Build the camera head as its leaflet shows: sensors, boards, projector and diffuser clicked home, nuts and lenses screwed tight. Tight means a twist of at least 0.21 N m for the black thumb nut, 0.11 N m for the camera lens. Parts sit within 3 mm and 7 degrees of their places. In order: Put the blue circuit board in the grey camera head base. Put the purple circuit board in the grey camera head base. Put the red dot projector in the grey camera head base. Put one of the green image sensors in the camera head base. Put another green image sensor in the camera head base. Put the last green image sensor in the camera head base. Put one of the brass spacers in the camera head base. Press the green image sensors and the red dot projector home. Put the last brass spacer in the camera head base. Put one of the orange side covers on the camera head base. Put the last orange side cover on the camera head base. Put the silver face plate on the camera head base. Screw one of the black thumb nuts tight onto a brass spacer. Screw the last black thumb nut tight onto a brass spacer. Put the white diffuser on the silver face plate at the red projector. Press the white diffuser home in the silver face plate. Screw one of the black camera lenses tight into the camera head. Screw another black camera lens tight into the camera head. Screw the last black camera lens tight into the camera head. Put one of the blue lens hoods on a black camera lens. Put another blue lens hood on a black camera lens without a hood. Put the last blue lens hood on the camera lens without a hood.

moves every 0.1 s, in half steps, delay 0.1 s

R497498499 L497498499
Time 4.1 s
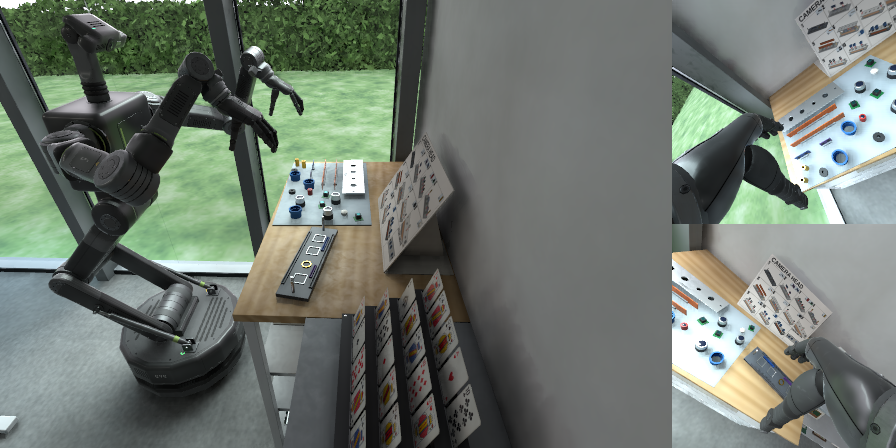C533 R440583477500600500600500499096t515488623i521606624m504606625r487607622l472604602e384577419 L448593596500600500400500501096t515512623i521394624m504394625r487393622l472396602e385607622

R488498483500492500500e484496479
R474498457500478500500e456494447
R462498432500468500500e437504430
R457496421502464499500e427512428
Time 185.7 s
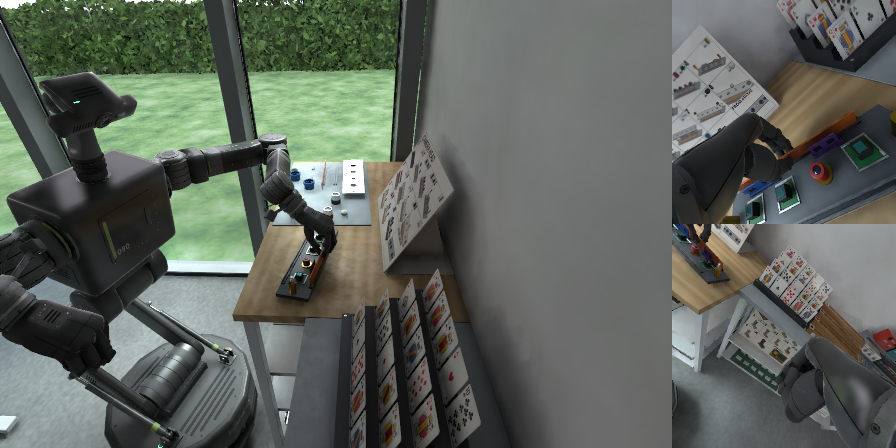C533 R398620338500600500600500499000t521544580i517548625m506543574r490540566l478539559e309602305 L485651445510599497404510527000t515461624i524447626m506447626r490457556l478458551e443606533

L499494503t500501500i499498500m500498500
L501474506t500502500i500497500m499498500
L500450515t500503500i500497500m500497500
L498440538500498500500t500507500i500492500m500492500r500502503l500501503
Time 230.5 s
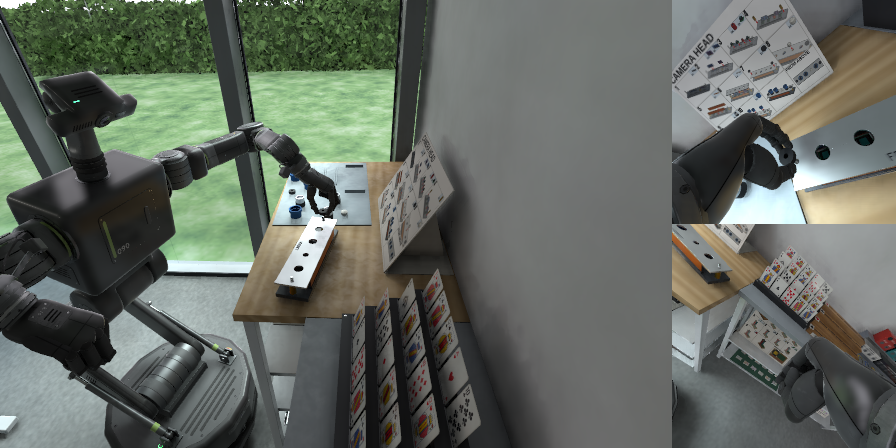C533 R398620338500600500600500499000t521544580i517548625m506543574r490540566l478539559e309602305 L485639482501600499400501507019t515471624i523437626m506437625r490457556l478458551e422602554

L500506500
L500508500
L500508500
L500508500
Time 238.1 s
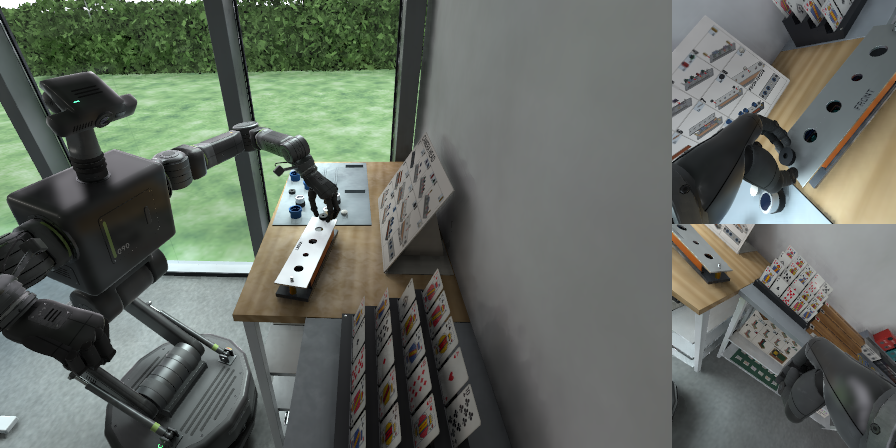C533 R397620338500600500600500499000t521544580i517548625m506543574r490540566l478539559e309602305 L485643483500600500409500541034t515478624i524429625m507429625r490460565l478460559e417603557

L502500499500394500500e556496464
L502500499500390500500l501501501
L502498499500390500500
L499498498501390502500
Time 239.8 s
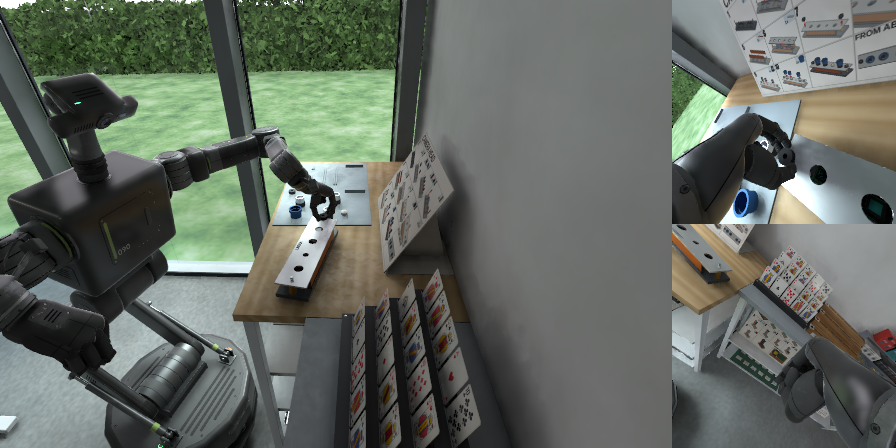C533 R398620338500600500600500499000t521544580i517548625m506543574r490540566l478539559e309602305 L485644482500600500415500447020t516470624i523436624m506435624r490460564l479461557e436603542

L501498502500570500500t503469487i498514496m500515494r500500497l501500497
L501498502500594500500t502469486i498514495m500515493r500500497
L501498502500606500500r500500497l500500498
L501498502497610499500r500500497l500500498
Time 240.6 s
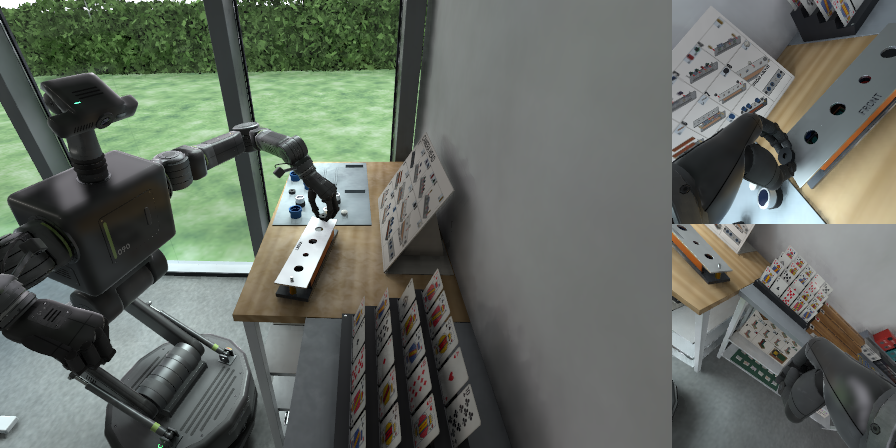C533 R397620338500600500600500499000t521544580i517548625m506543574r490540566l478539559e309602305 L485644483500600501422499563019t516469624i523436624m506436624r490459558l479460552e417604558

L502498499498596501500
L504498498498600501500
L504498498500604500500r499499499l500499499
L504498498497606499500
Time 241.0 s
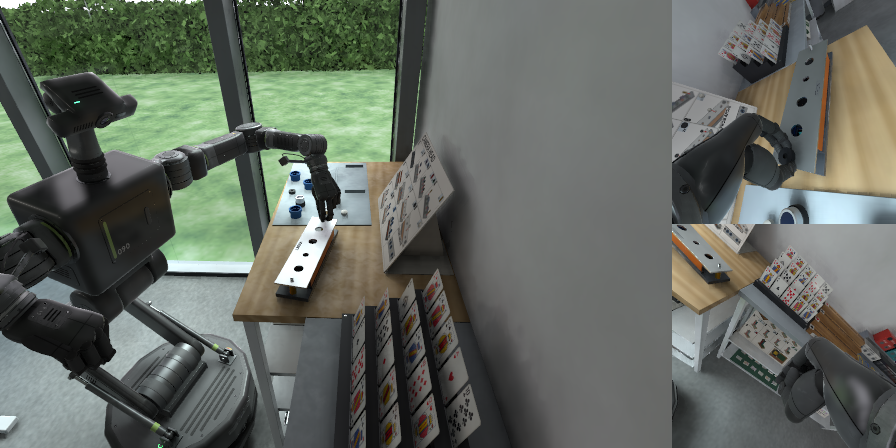C533 R397620338500600500600500499000t521544580i517548625m506543574r490540566l478539559e309602305 L485644483500600501479499598019t516470624i523436624m506436624r490459557l478459552e423604554

L501498497498610501500e569502444
L501500497498610501500t500471487r500498499
L501498497500610500500
L501498497500610500500
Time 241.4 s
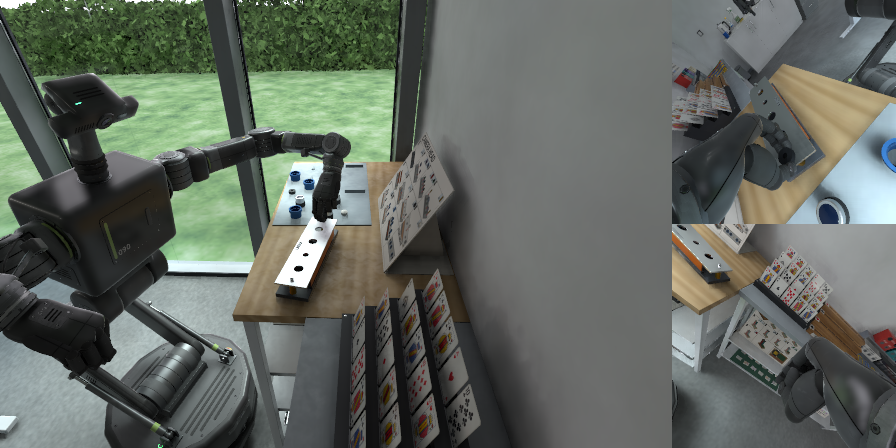C533 R398620338500600500600500499000t521544580i517548625m506543574r490540566l478539559e309603305 L485644483501600500551500586019t516469623i523436624m506436624r490457556l478458551e436605542

L500498496501596502500e558494425
L500498496501556502500
Lt499470487
hold
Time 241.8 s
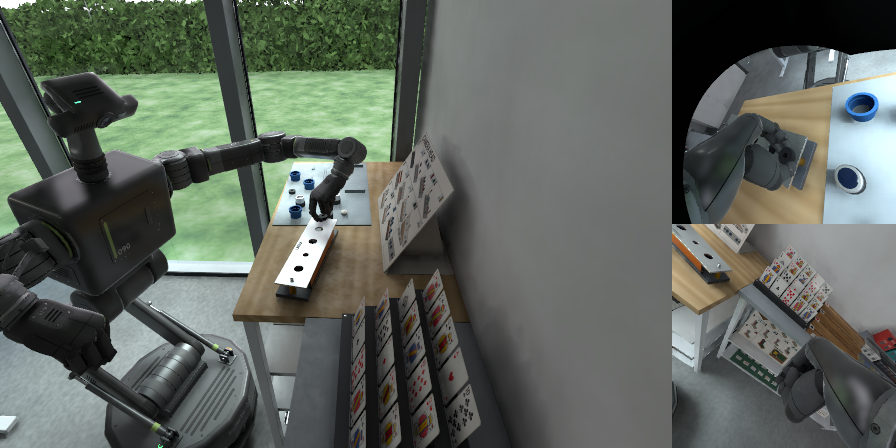C533 R398620338500600500600500499000t521544580i517548625m506543574r490540566l478539559e309602305 L485644483500600500583500556019t516469623i523436624m506436624r490457555l478458551e443604532

hold
L498498496500498500500t499474490i499512496m500512495
L498498496500488500500t500489497i500505499m500505499
L498498496500450500500t500501500i499500500m500499500
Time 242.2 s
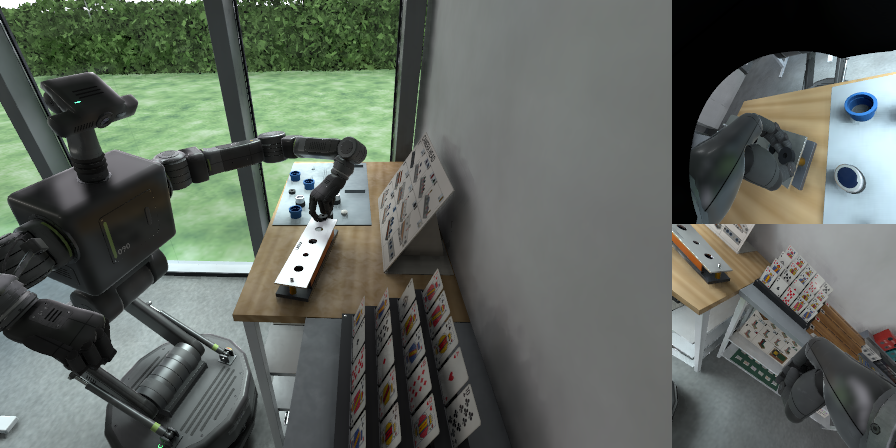C533 R398620338500600500600500499000t521544580i517548625m506543574r490540566l478539559e309602305 L485644483500600500581500559020t515470624i524436624m506435624r490457555l478458551e443604533

L498498496502410499500i499498500
L499498498500386500500t500501500i499498500m500498500
L500498500500382500500t500501500i500498500m500498500
L498498501498380501500t501503500i500496500m500496500e418490575
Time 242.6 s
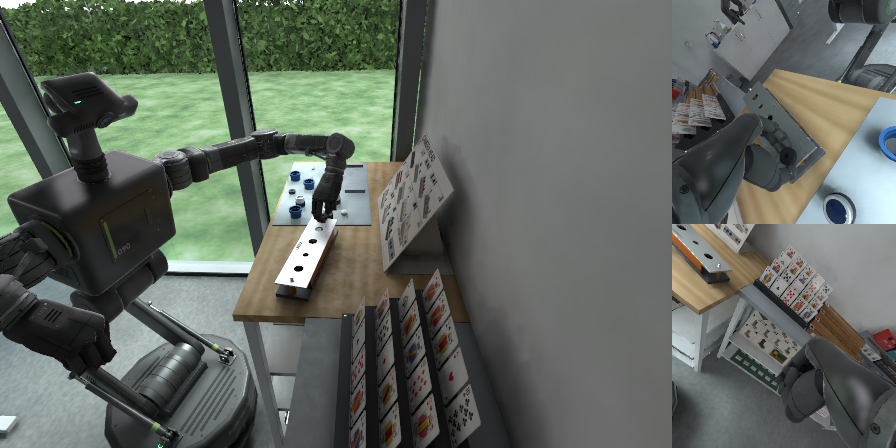C533 R398620338500600500600500499000t521544580i517548625m506543574r490540566l478539559e309602305 L485644483500600501524499597025t515473624i523433625m506433624r490457555l478458551e432605546

L497498499497384499500t501505500i500494500r500501502l500501501
L496498500497390499500i501496500m500497500r500502506l501502505
L497496499499398498500i501499501m500498501r500502504l500501504
L497498499499402498500r500502506l500501503
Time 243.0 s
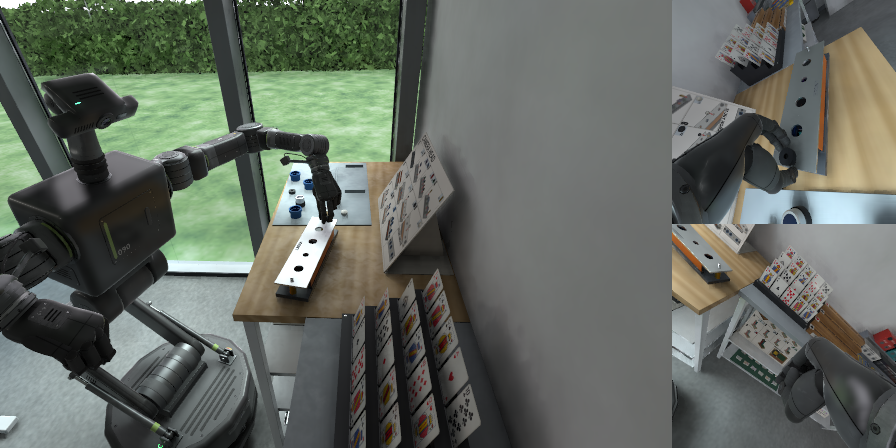C533 R397620338500600500600500499000t521544580i517548625m506543574r490540566l478539559e309602305 L485644483500600501451499587034t515478624i524428625m506429625r490459560l478460555e419603556

L499498498499404498500r500501505l501502503
L500498500499404498500l501501503
L502498499500402500500r500500502
L502498499500398500500r500500501l500500501
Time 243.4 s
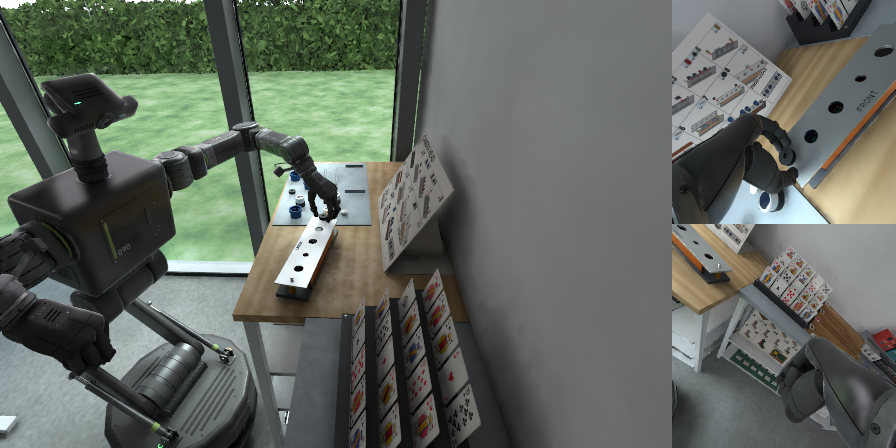C533 R397620338500600500600500499000t521544580i517548625m506543574r490540566l478539559e309602305 L485644483500600500407500538035t515478624i524429626m506429625r490460565l479461558e418603557

L502498499500392500500r500500501l500500501e558492463
L500498500500384500500l500500501
L500498500500382500500
L500500500503384501500
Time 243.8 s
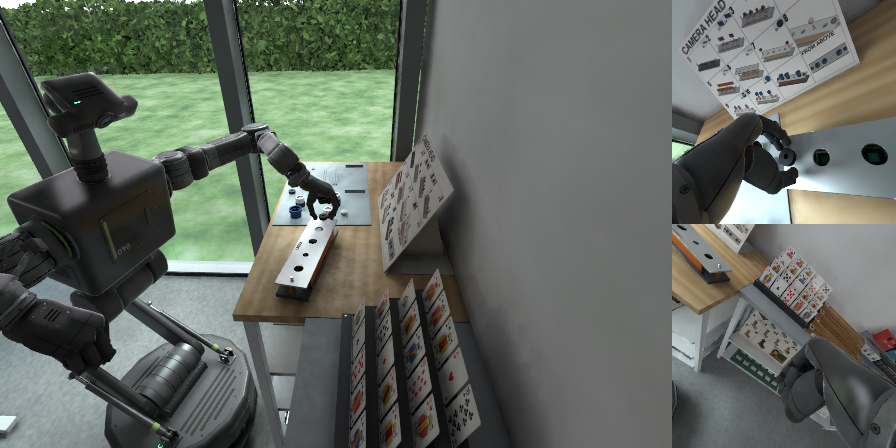C533 R397620338500600500600500499000t521544580i517548625m506543574r490540566l478539559e309602305 L485644483500600499407500463035t515478624i524429626m506429625r490460566l479461559e431602547

L500498500503418501500
L499498498503462501500
hold
hold
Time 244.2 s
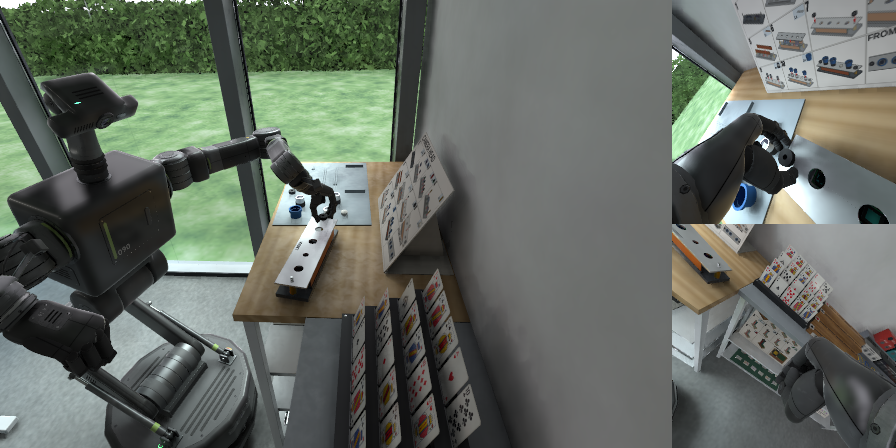C533 R398620338500600500600500499000t521544580i517548625m506543574r490540566l478539559e309602305 L485643482501600500427500432035t515478624i524429626m506429625r490460566l478461559e438603539

hold
hold
L498500501500502500500t500499501i500503500m501502500
L499500503500508500500t500494501i500506500m501507500
L499500503500514500500t500489500i500506500m500510500
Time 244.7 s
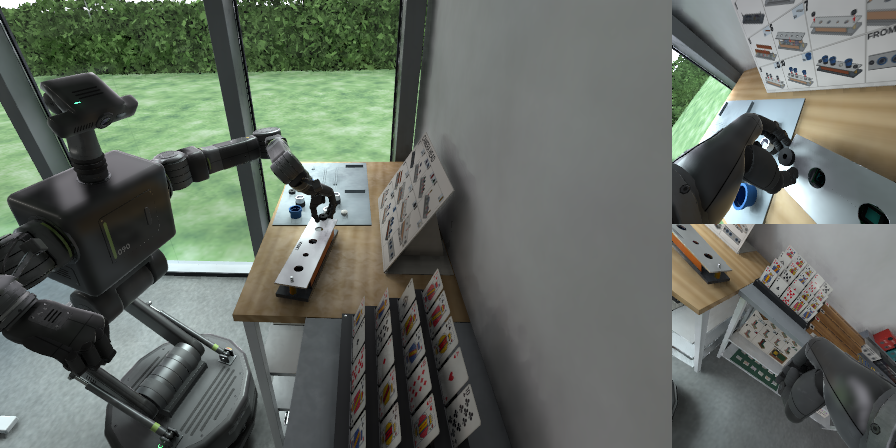C533 R398620338500600500600500499000t521544580i517548625m506543574r490540566l478539559e309602305 L485644482500600500425500434030t516477625i524432626m507431625r490460566l478461559e438603539

L498498501500520500500t499494500i500507500m500505500
L500498500500530500500t500499499i500502499m500501499
L500498500500546500500t501487496i499507498m500507497r500500499l500499499e467490535
L498498501500572500500t502474491i498511496m499513494r500500497l501499498
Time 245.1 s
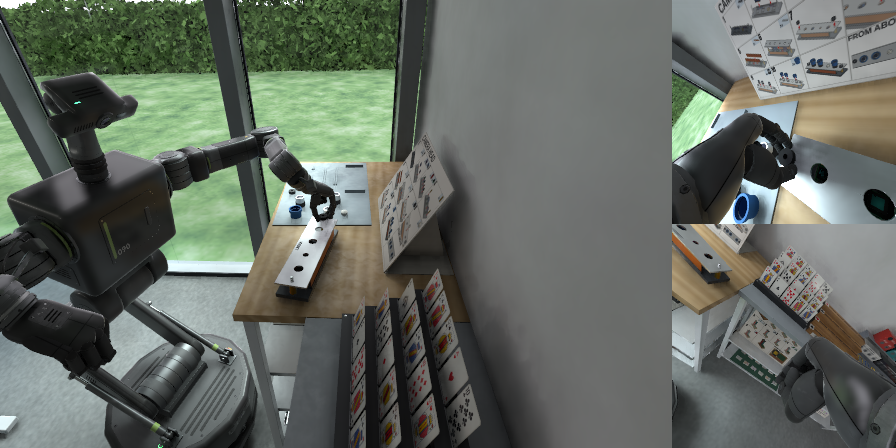C533 R398620338500600500600500499000t521544580i517548625m506543574r490540566l478539559e309602305 L485644482500600500413500451022t516472624i524436625m507435625r490460566l478461559e434602544

L498498501500594500500m499512495l501499497
L499498503500606500500t501474490i498511496m499513494r500500497
L499498503498608501500t500472489i498512496m500514494r500500497l500500498
L501498502498604501500t500470488i498514495m500515493r500500497l500500498
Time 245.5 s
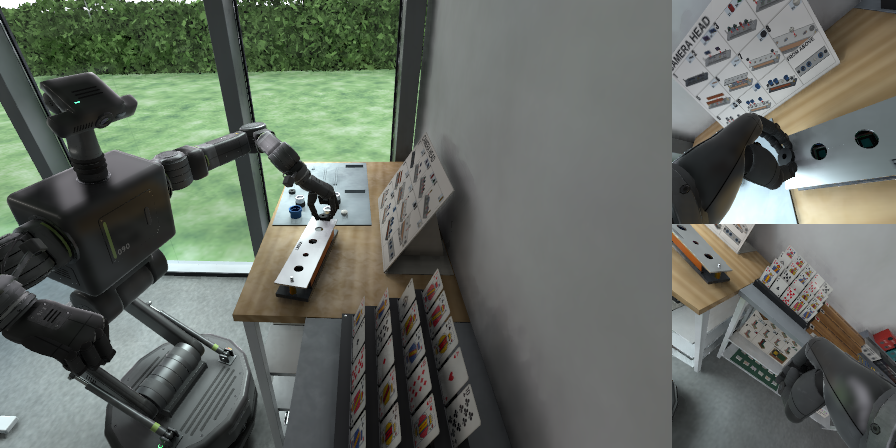C533 R397620338500600500600500499000t521544580i517548625m506543574r490540566l478539559e309602305 L485644482499600501401499517019t517470624i524437625m506436625r490460562l479460556e421603555

L501498502497598499500m500516493r500500497l500500498
L501498502497596499500t500471488i498513495m499515493r500500497l500499498
L501498502497596499500t500472489i498512496m499514494l500499498
L503498501500598500500t499474489i498511496r500499498l500499498
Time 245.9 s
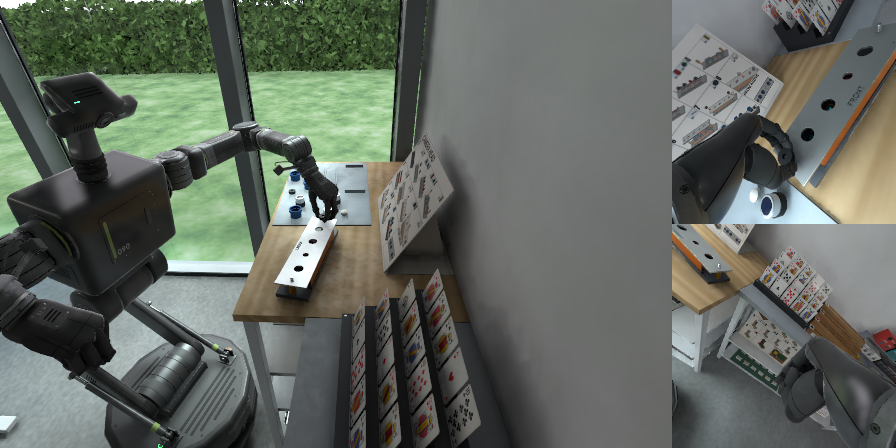C533 R397620338500600500600500499000t521544580i517548625m506543574r490540566l478539559e309602305 L485644483500600501433499575018t517470624i524438625m505436625r490460558l479459553e417603557

L503498501500600500500t499474490l500499498
L503498501498604501500t498475490m501513494r500499499e552500465
L504498500498608501500r499499499
L504498498498610501500
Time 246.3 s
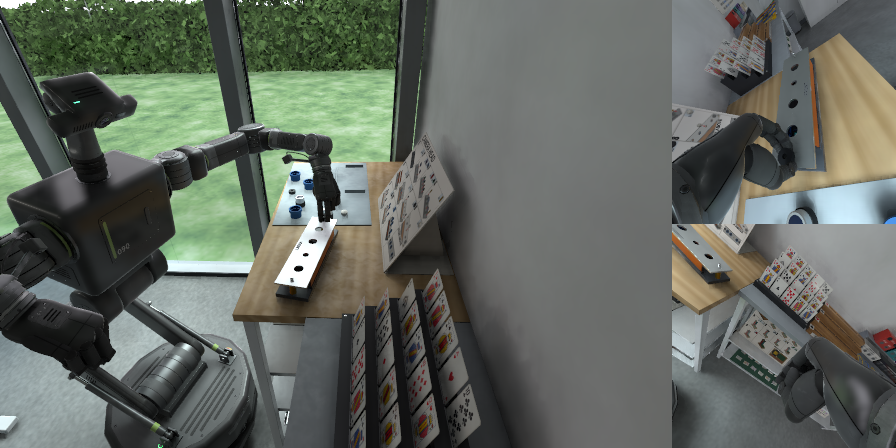C533 R397620338500600500600500499000t521544580i517548625m506543574r490540566l478539559e309602305 L485644483500600501498499600019t517470624i524437625m507436625r490459557l478458551e426604551

L502498499500610500500
L502498499501610502500r500498499e575500424
L501498497501610502500
L503496497501596502500
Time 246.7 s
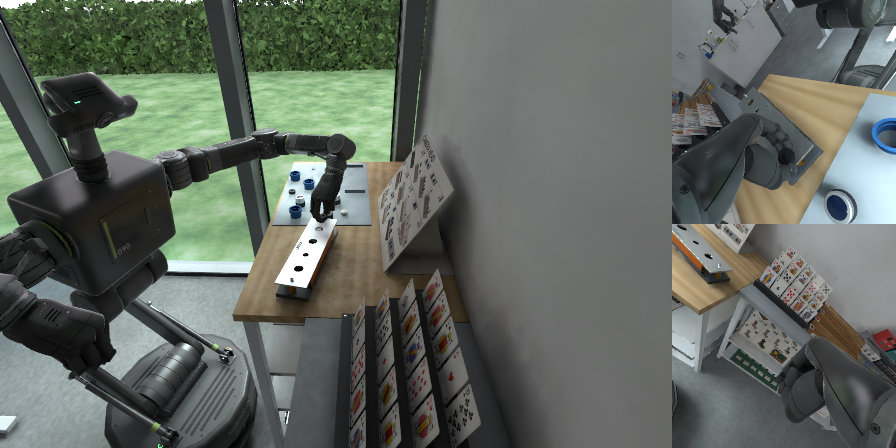C533 R398620338500600500600500499000t521544580i517548625m506543574r490540566l478539559e309602305 L485644483501600500567500574019t517470624i524437625m507435625r490457556l478458551e439604538

L501496497501556502500
L501496497501520502500
hold
hold
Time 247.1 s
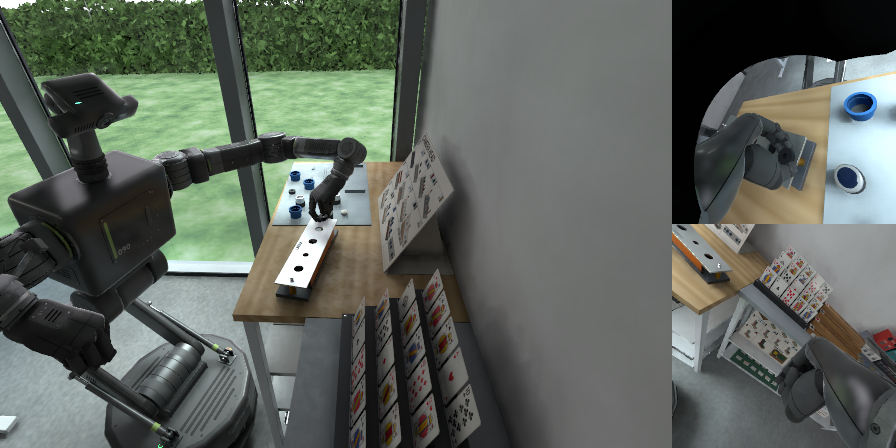C533 R398620338500600500600500499000t521544580i517548625m506543574r490540566l478539559e309602305 L485644483500600500583500556019t517470624i524437625m507435625r490457556l478458551e443604532

L500498496500496500500t497478492i498510497m499512495
L500498496500486500500t499491497i499504499m499505498
L500498496500450500500t500501500i500499500m500499500e476496533
L500498496502410499500i500499500
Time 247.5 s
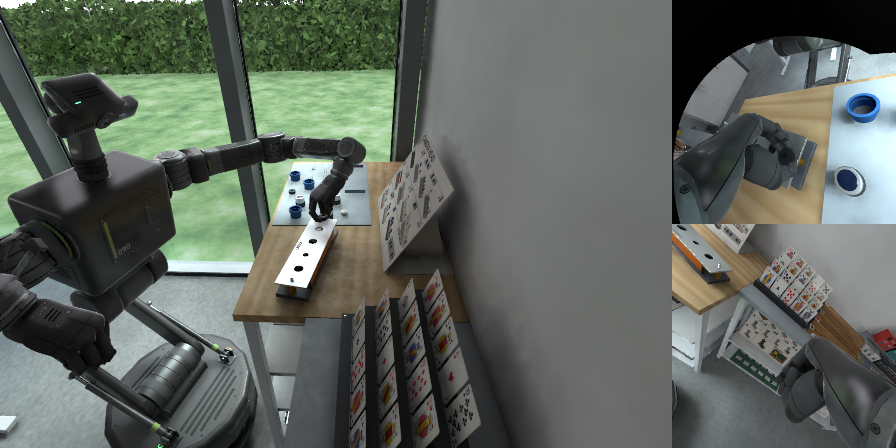C533 R398620338500600500600500499000t521544580i517548625m506543574r490540566l478539559e309602305 L485644483500600500575500566021t518471624i525436625m507435625r490457556l478458551e442604535

L499496498500386500500t500501500i500499500m500498500
L498498501498380501500t500501500i500499500m500498500
L498498501498380501500t500504500i500496500m500495500
L497496499500382500500t499505500i499494500r500500503l500501501
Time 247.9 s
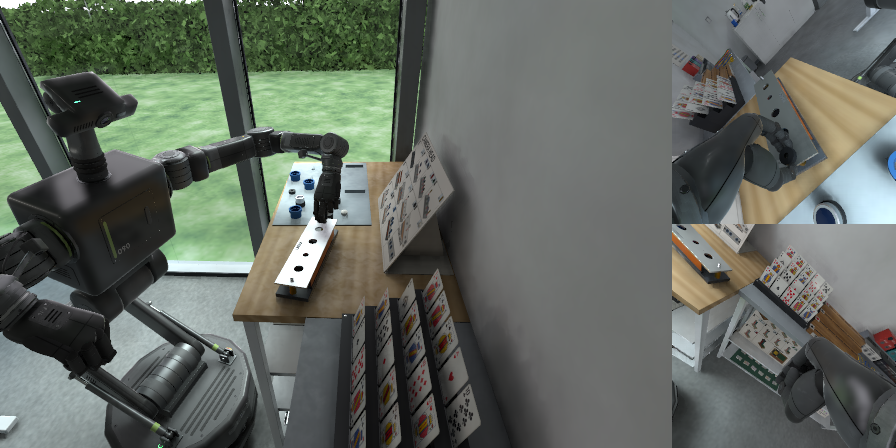C533 R398620338500600500600500499000t521544580i517548625m506543574r490540566l478539559e309602305 L485644483500600501505499600027t517474624i525433625m507432625r490457556l478458551e428604550

L497496499499388498500t499504500r500502506l501502505
L497498499497394499500i499498500r500504505l500501504
L497498499497400499500t499500500r500502505l500501503
L497498499500404500500r500499503l501502503
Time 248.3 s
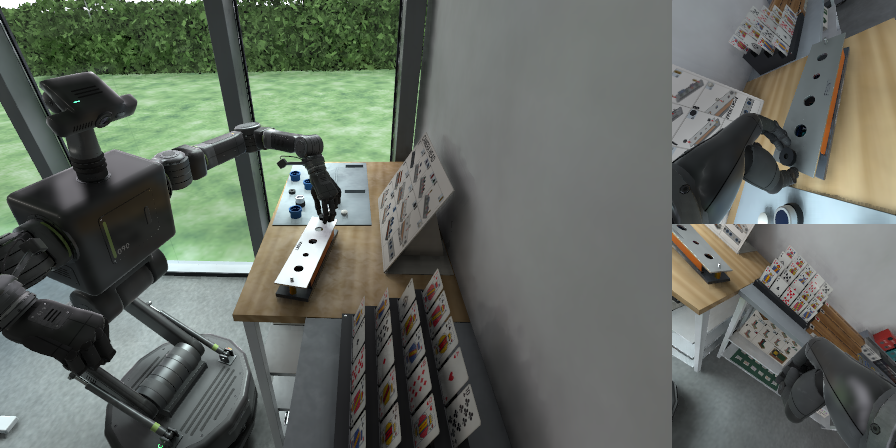C533 R397620338500600500600500499000t521544580i517548625m506543574r490540566l478539559e309602305 L485644483500600500436499577034t516478624i524429625m507429625r490460562l478460555e417603557

L499498498500404500500r500499503l501501503
L502498499499402498500r500500502e519496489
L502498499499398498500l500500501
L500498500500392500500r500501501l500500501
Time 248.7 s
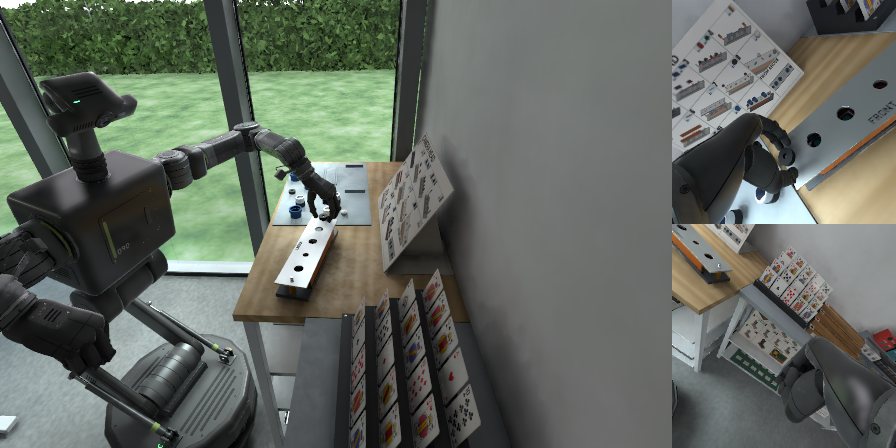C533 R397620338500600500600500499000t521544580i517548625m506543574r490540566l478539559e309602305 L485644483500600500402500521034t515478624i524429625m507429625r490459565l479461558e420603556

L500500500500386500500l500500501e575494444
L500500500501382502500
L502498499503384501500
L499498498503416501500
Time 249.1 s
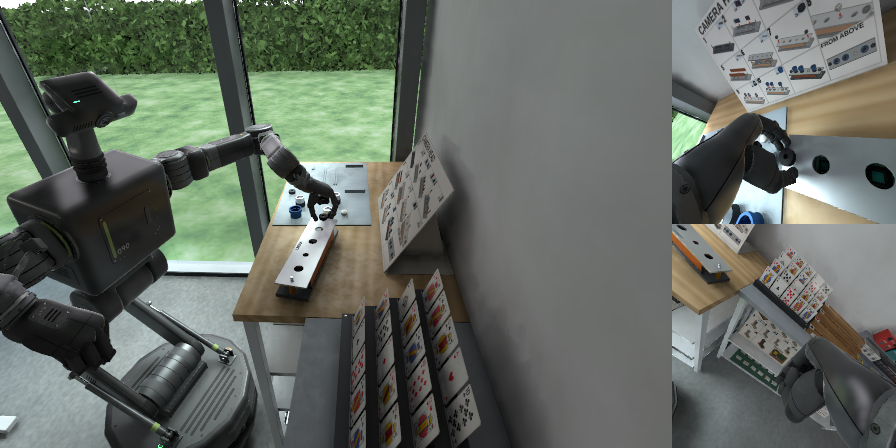C533 R398620338500600500600500499000t521544580i517548625m506543574r490540566l478539559e309602305 L485644483500600499416500445034t515478624i524429625m507429625r490460566l478461559e435602543

L498498501503460501500
hold
hold
hold
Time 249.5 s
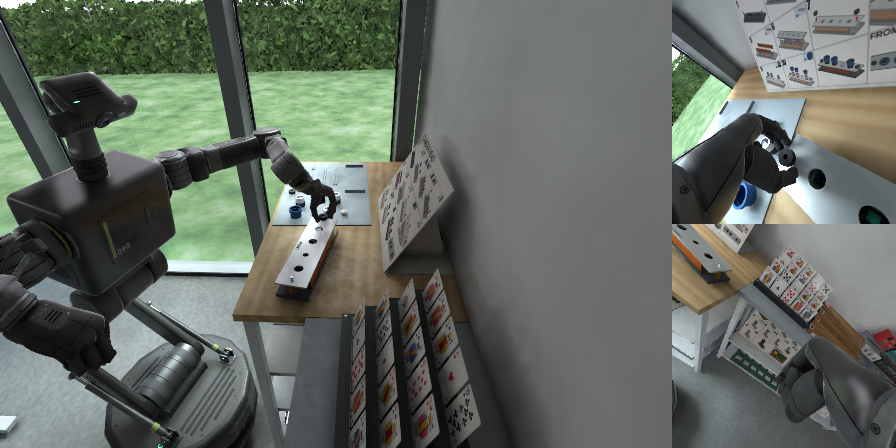C533 R398620338500600500600500499000t521544580i517548625m506543574r490540566l478539559e309602305 L485644483501600500427500432034t515478624i524429625m507429625r490460566l478461559e438603539

hold
L500500500500504500500t500499500i500501500m499501500
L500500500500508500500t500493500i500507500m499507500
L498498501500514500500t500492500i500508500m500508500
L498498501500520500500t500491498i499504499m500503499r500500499e487490515
